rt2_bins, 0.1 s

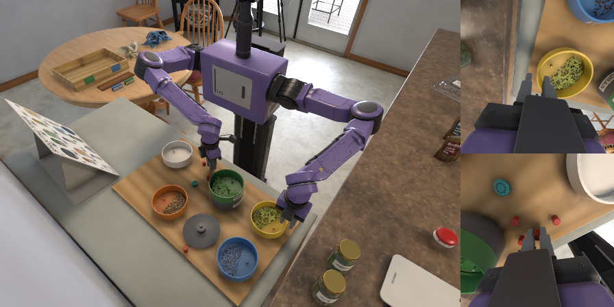R 387 83 46, 0 0 -100, -49 -87 0, 14. L 460 460 89, 0 0 -100, 0 -100 0, 24. Base. Camera 930 533 878, -57 -38 -73, -57 82 2

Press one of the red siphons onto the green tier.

0 130 134 142 128 128 137 255 128 128 128 128 128 128 191 128 128 128
